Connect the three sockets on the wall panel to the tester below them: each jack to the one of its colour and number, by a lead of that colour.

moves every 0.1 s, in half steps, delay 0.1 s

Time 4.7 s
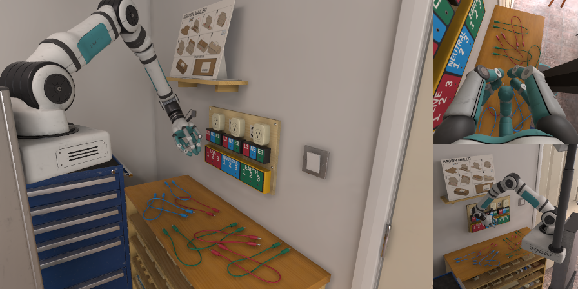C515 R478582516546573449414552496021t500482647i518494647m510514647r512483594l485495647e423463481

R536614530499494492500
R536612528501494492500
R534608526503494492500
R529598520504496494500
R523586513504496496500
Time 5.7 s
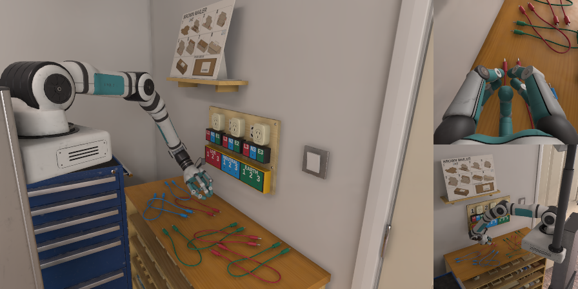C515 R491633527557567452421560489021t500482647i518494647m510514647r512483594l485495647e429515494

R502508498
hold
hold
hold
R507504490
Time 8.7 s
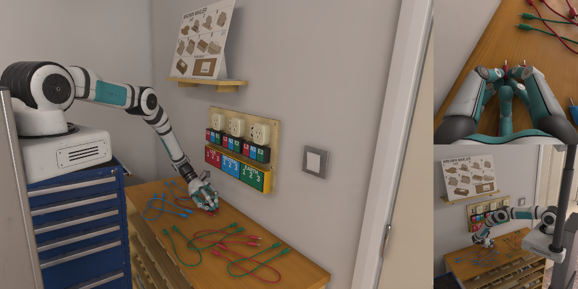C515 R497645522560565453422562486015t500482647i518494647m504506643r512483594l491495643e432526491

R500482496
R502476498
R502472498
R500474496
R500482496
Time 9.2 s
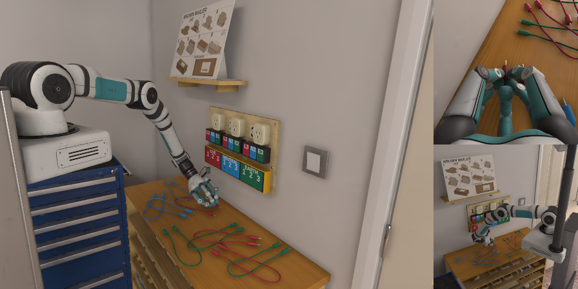C515 R497640522560565454422562486015t500482647i518494647m504506643r512483594l491495643e432520492

hold
hold
R500492498
R500486498
R498476500
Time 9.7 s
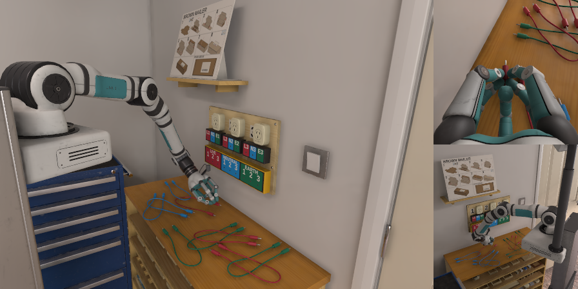C515 R497637522560565453422562486015t500482647i518494647m504506643r512483594l491495643e432517492

R496468500498498502500
R486458507498494502500
R475452516496488504500
R462450526496482506500
R452454531495478508500
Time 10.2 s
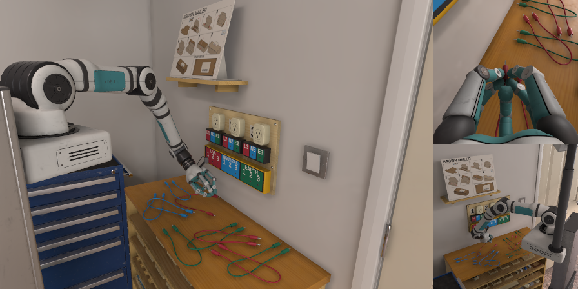C515 R494628524561565456422560481015t500482647i518494647m504506643r512483594l491495643e430507493

R446456535495476508500
R446458537495474508500
R446458537497474508500
R446460537497474508500
R444458538497474508500
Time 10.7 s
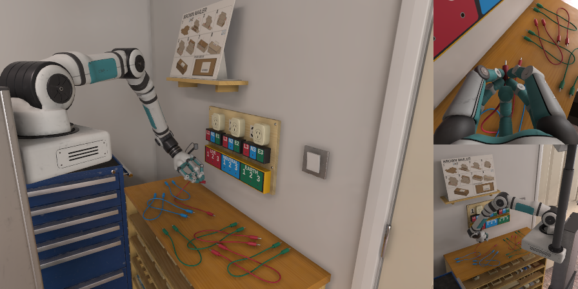C515 R479617535565568467425553460015t500482647i518494647m504506643r512483594l491495643e420493495

R444458538497474508500
R448456535499474508500
R450452533498474506500
R452446533498474506500
R456442529500476506500
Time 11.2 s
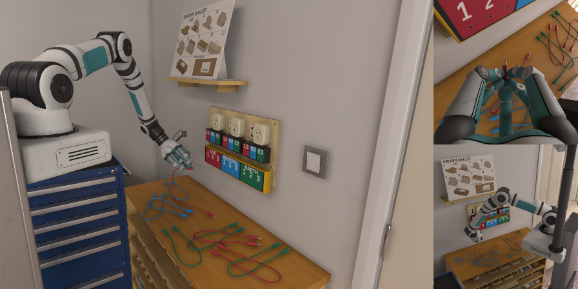C515 R464605546567572482434547441015t500482647i518494647m504506643r512483594l491495643e411480494

R461436524500476506500
R465432522500476506500
R471428518500478504500
R477424513502480504500
R483422509502480504500
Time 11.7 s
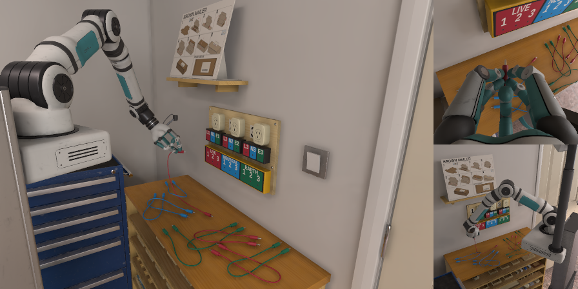C515 R453588554566575498447544427015t500482647i518494647m504506642r512483594l491495643e404465487

R488420505502482504500
R494420500504484502500
R498418498506484502500
R500418496506486500500
R502418496506486500500
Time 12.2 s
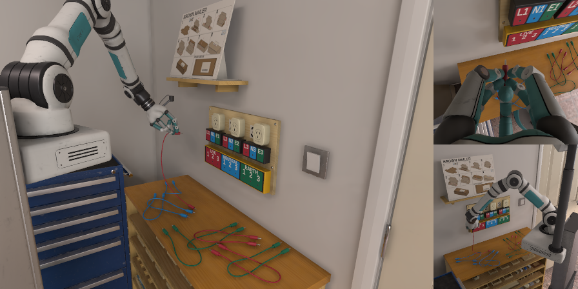C515 R450564557563577513461546420015t500482647i518494647m504506642r512483594l491495643e402446471

R502418496506486500500
R500418494506486500500
R500420494508486498500
R502420494508486498500
R502420496508486498500
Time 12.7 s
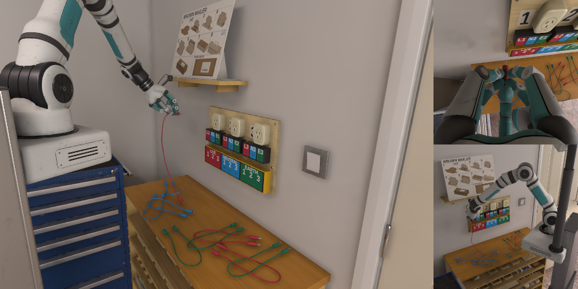C515 R450542556561575527473551419015t500482647i518494647m504506642r512483594l491495643e401434456

R502424494508488496500
R500440494506490496500
R500456496504492498500
R502470498504494500500
R502480496
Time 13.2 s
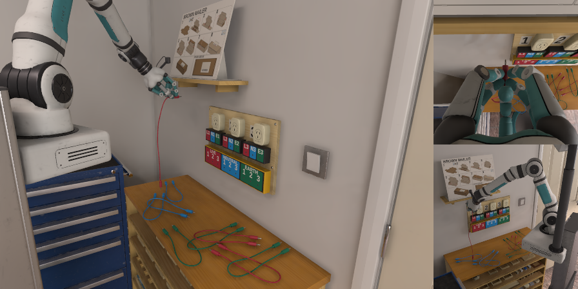C515 R450526556560571536482556419015t500482647i518494647m504506642r512483594l491495643e400430446

R502488496
hold
R500498496500500498500
hold
hold
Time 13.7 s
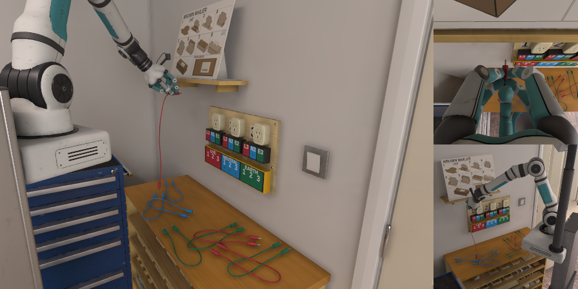C515 R450524556560571538483557420015t500482647i518494647m504506642r512483594l491495643e400429445

hold
hold
hold
hold
hold
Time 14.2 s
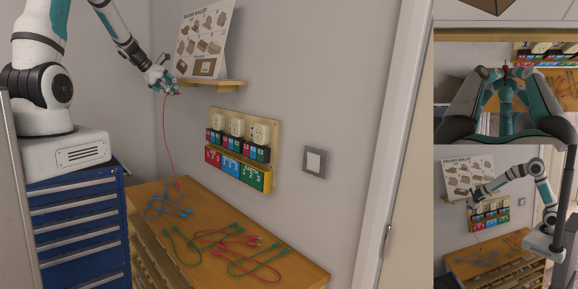C515 R450524556560571538484557419015t500482647i518494647m504506642r512483594l491495643e400429445

hold
hold
hold
hold
hold
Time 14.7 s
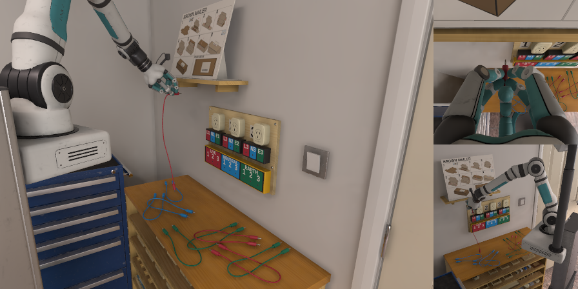C515 R450524556560571538484557419015t500482647i518494647m504506642r512483594l491495643e400429445

hold
hold
hold
hold
hold
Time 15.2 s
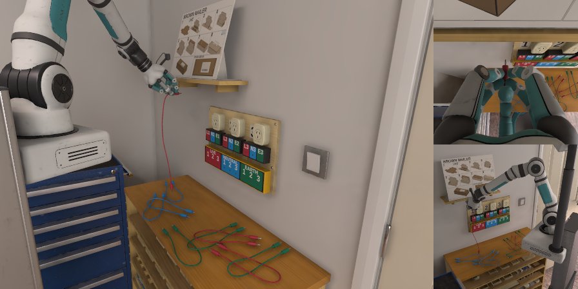C515 R450524556560571538484557419015t500482647i518494647m504506642r512483594l491495643e400429445

hold
hold
hold
hold
hold
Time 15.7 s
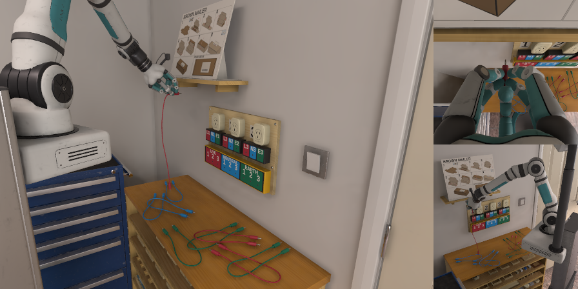C515 R450524556560571538484557419015t500482647i518494647m504506642r512483594l491495643e400429445

hold
hold
hold
hold
hold
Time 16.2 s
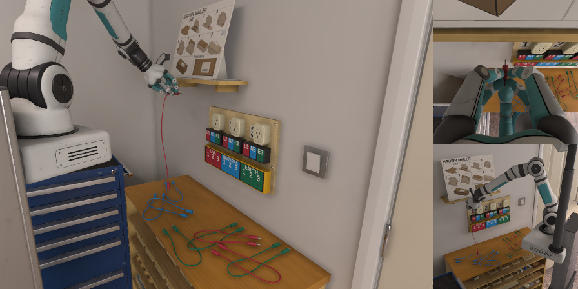C515 R450524556560571538484557419015t500482647i518494647m504506642r512483594l491495643e400429445

hold
hold
hold
hold
hold
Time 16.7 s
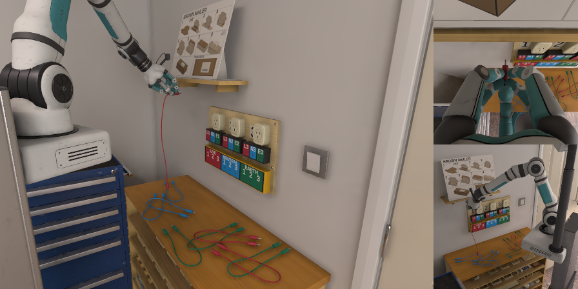C515 R450524556560571538484557419015t500482647i518494647m504506642r512483594l491495643e400429445

hold
hold
hold
hold
hold
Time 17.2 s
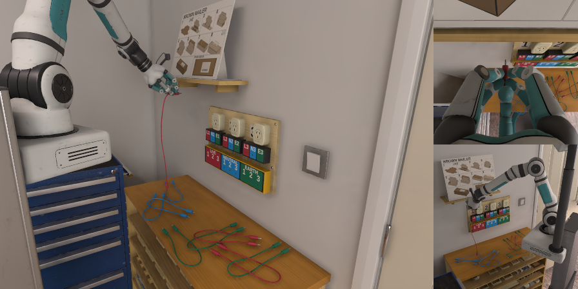C515 R450524556560571538484557419015t500482647i518494647m504506642r512483594l491495643e400429445

hold
hold
hold
hold
hold
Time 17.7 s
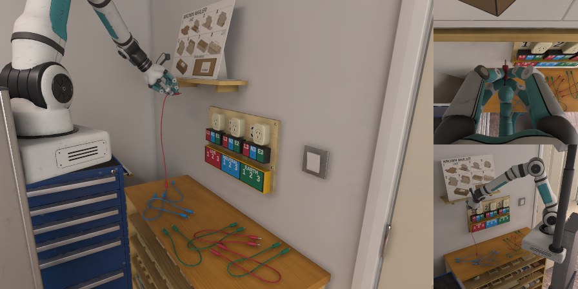C515 R450524556560571538484557419015t500482647i518494647m504506642r512483594l491495643e400429445

hold
hold
hold
R505498492
R511498483500498502500
R516498475
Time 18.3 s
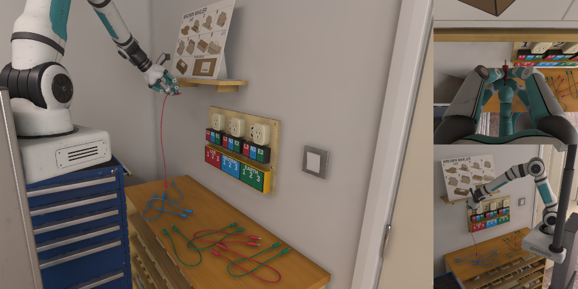C515 R450524556560571538484557419015t500482647i518494647m504506642r512483594l491495643e400429444

R522498465498498502500
R531498454498496502500
R540500441498496502500
R552500427498498502500
R559502416498498502500
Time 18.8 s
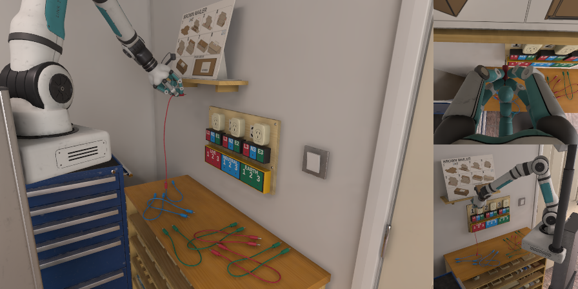C515 R457524546557572539485556418015t500482647i518494647m504506642r512483594l491495643e401426437

R561502412
R561502412
R561502412
R561502412
R561502412
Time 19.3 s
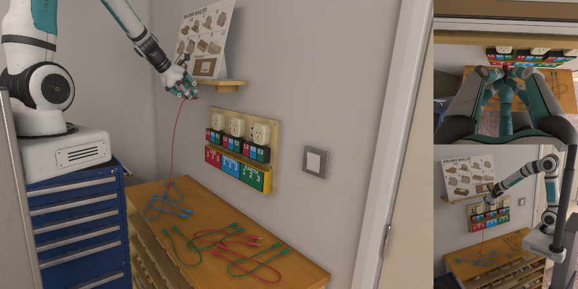C515 R474525523556573539485555418015t500482647i518494647m504506642r512483594l491495643e401423423

R561506412500504498500
R555518412500506498500
R545532419496508498500
R526546442494508498500
R506554468492508499500
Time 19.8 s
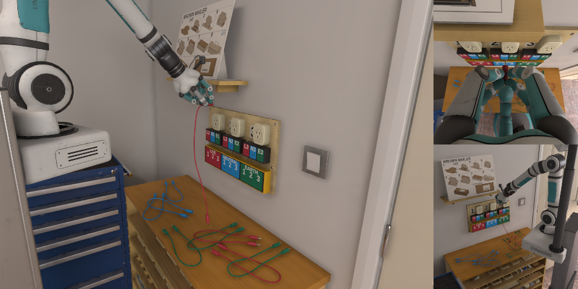C515 R490531499559573535482554418015t500482647i518494647m504506642r512483594l491495643e401423417

R489556489492506499500
R480554503494502498500
R474552508496502496500
R473552510498500496500
R473552512500498496500
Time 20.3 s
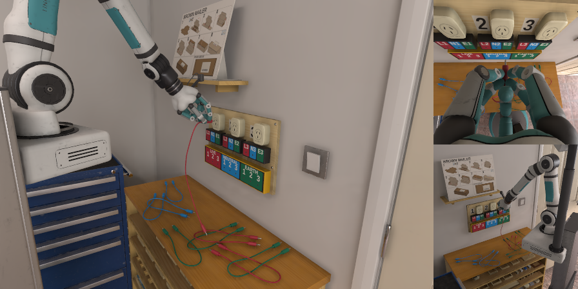C515 R487545497561574529480550415015t500482647i518494647m504506642r512483594l491495643e406424425

R473554512502498498500
R475558516506498500500
R477564519508496499500
R482576527508496501500
R484584537508496503500
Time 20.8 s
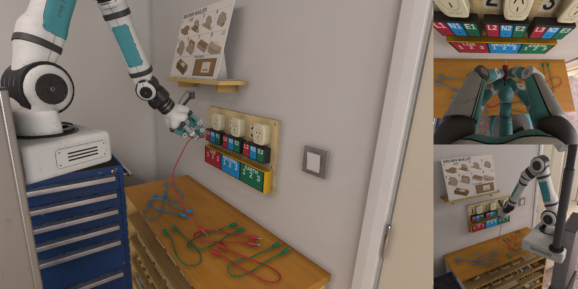C515 R479563503562571533484553417015t500482647i518494647m504506642r512483594l491495643e415431443

R493586547506496504500
R499584552506496502500
R505582554
R509578554504498498500
R515568549504498498500
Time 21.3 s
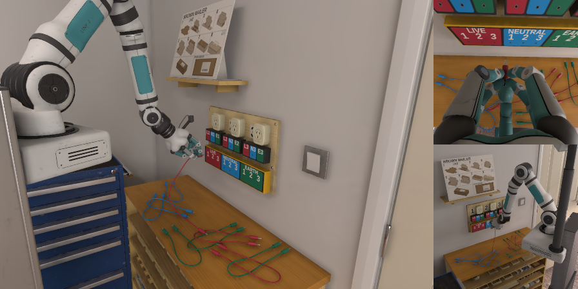C515 R478587517559571538485556419015t500482647i518494647m504506642r512483594l491495643e426449467

R523554545504498498500
R531536540
R536520534502500500500
R531506522
R525500512502500500500
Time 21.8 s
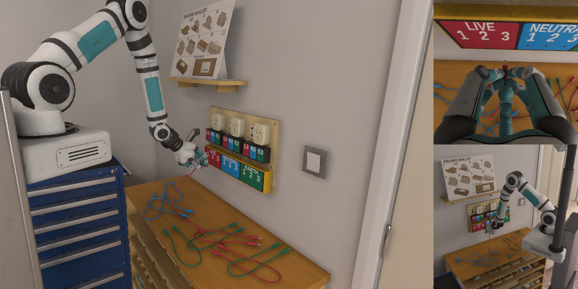C515 R485599529560569540487558420015t500482647i518494647m504506642r512483594l491495643e431459474

R516498507
R512498505
hold
hold
hold
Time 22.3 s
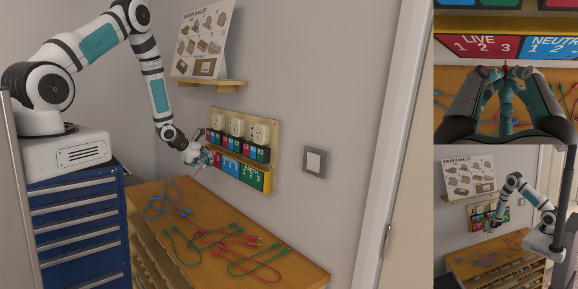C515 R489599532560569541487559420015t500482647i518494647m504506642r512483594l491495643e433461475

R504498500
R508500503
R510500503
R510500503500500502500
R512498503
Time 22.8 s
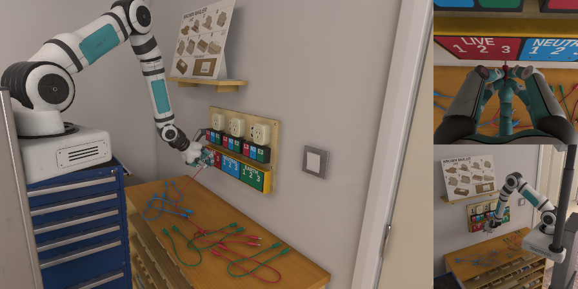C515 R491599533560569541487559420015t500482647i518494647m504506642r512483594l491495643e433462475

R512498503
R510498503
R508496503
R508494503
R510492503
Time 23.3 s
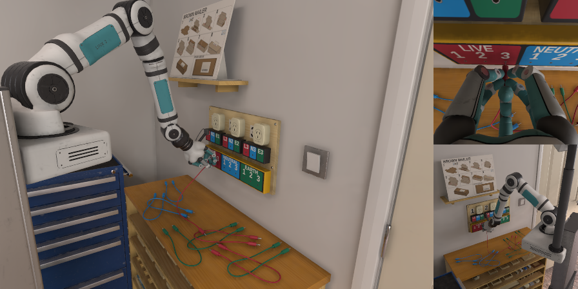C515 R493600534560569540486558420015t500482647i518494647m504506642r512483594l491496643e435462475

hold
hold
hold
hold
hold
R508494503
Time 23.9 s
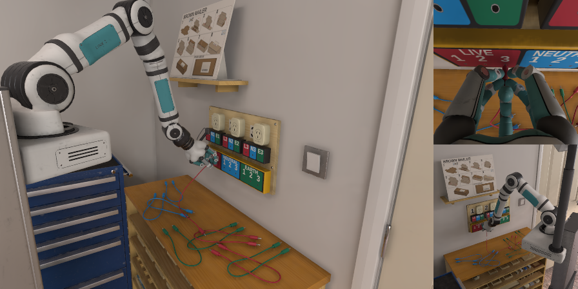C515 R494599535560569540486558420015t500482647i518494647m503507643r512483594l490496644e435462474

R514492507
R519490509
R521490511
R523490511m490485487
R525488512m491483486l515503491
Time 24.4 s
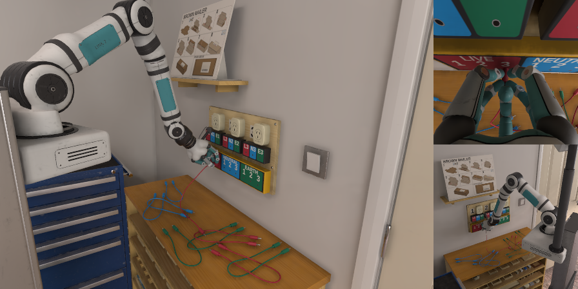C515 R496598536559570540486558420017t500482647i518494647m501510643r512483594l488500644e436462474

R527488514502500498500m491483487l515503492
R531488518
R531492518
R527498514
R517502509
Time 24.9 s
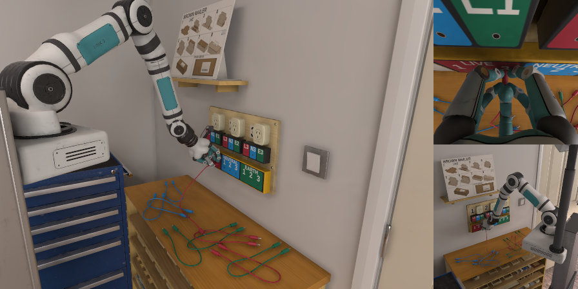C515 R497597537558571540486557419020t500482647i518494647m497515643r512483594l484505644e436462473

R506504504
R502502500
R500500496
R500498498
hold
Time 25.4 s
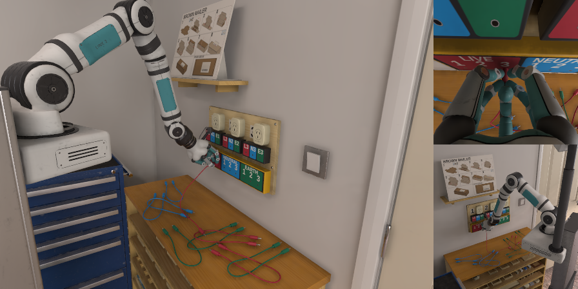C515 R496598536559570540486558420016t500482647i518494647m501509643r512483594l488499644e436462474

hold
Rm500500497l498499498
Rm505508500l491497500
hold
Rm506507500l491497500
Rm505504503l498498502
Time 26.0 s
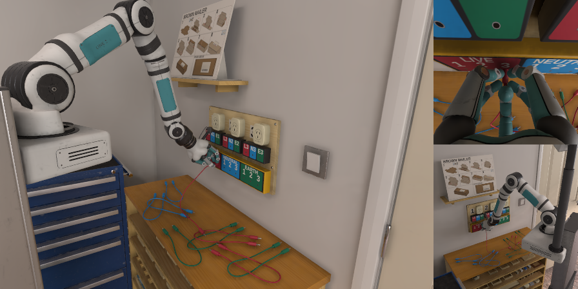C515 R496598536560569541486558420021t500482647i518494647m506515643r512483594l482497644e436462474

Rm503499503l502499502
Rm501496502l506500501
Rm500496502l504500501
hold
Rl501500501
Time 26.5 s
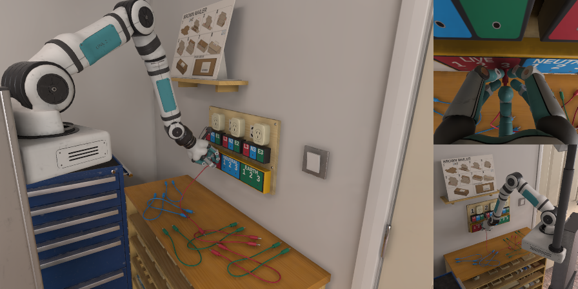C515 R496598536560569541487558420022t500482647i518494647m510514646r512483594l483495646e435462474

hold
hold
R494502494
R488506493500500502500
R490504495
hold
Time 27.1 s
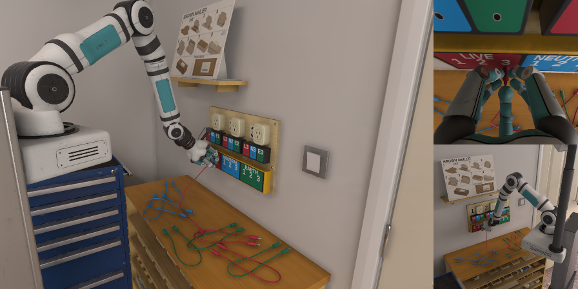C515 R495599536559570540486558420021t500482647i518494647m510514647r512483594l484495646e435462474

hold
hold
Rm491487493l515505493
Rm490485490l517505490
Rm490486490l517505490
Rm489486487l517506487
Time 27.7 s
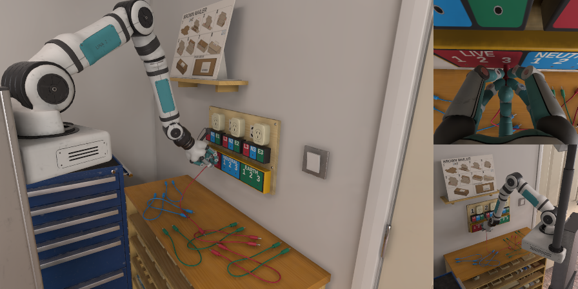C515 R494599536559570540486558420016t500482647i518494647m506507644r512483594l492497643e435462474

hold
hold
Rl515507488
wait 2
R504496500
R508496501
R512494505
R519494509
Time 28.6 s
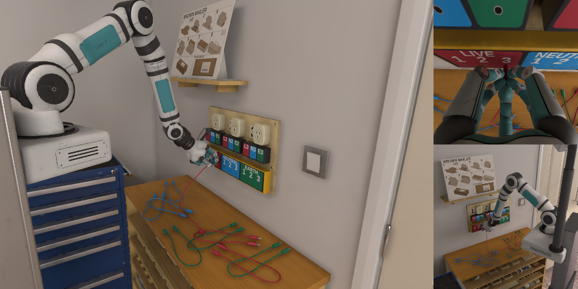C515 R494599536559570540486558420016t500482647i518494647m506507643r512483594l493497642e435463474

R523492511l516505488
R525490512m490484487l517503488
R529490514l517504488
R533490518502500498500
R531492518m493482488l519502487
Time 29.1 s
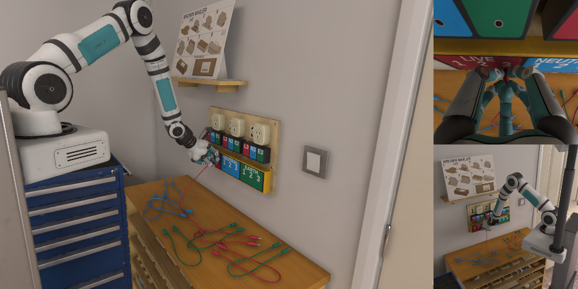C515 R496598537558571540486557419018t500482647i518494647m501512643r512483594l489502643e436463474

R529498516
R529502516
R525504514
R517504509
R508504503
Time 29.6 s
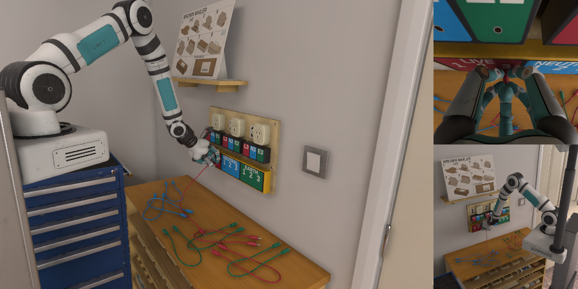C515 R496598537558571540486557419019t500482647i518494647m501513643r512483594l488503643e436463474

R502502500
R498500496
R500498498
hold
hold
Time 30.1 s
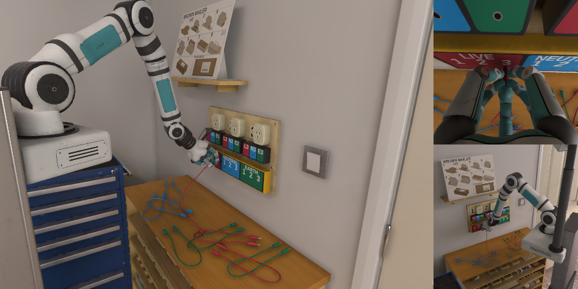C515 R495599536558571540486558419016t500482647i518494647m505508643r512483594l492498643e436463474

Rm505508500l491497500
Rl491498500
Rm505508500
R500500494m506508501l491497502
Rm502501503l497499503
Rm499497502l501500503
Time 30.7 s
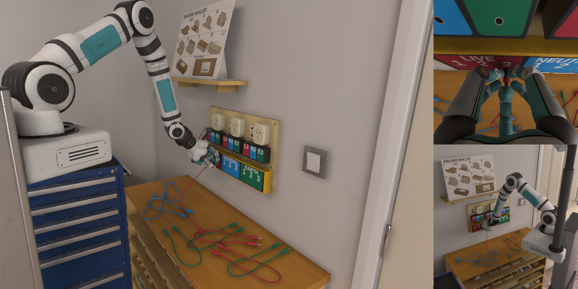C515 R496599536559570540486558420024t500482647i518494647m511518643r512483594l481495643e435463474

Rm497494501l504501502
Rm499496502l503500502
Rl502500501
hold
hold
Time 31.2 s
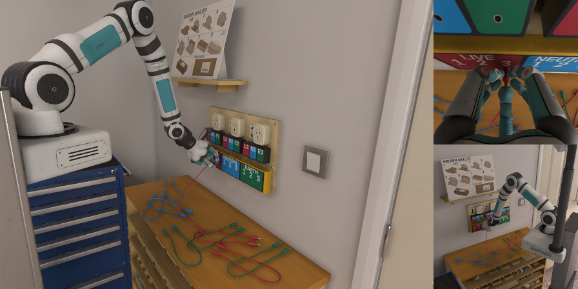C515 R495599536559570540486558420021t500482647i518494647m510513647r512483594l484495647e435463474

R496498494
R494500492
R494500494500500502500
hold
hold
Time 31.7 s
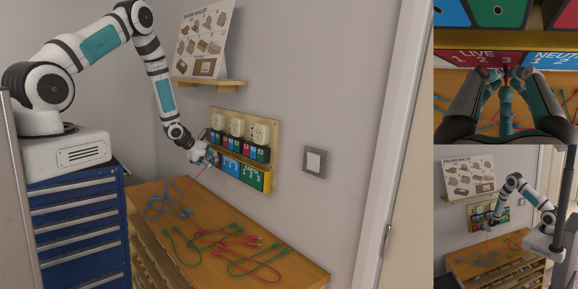C515 R494599536558571540486558420021t500482647i518494647m510513647r512483594l484495647e435462474

hold
Rm490487492l515505492
Rm489485490l517505490
Rm490486490l516505490
Rm489486487l517506487
R502496498
